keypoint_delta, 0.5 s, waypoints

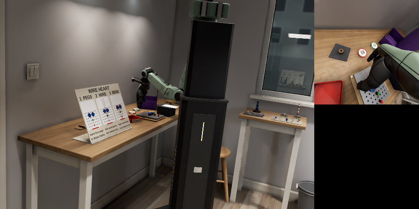R -89 490 2295, 0 97 -22, -19 22 96, 60, tips 19 2 149, 19 110 150, 8 52 90, -13 48 80. Base. Camera 581, 2 20 98, 100 -9 0

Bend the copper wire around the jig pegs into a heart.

R518502491442496501495499492t500500500i500500500m500500500r500500499 B500500500
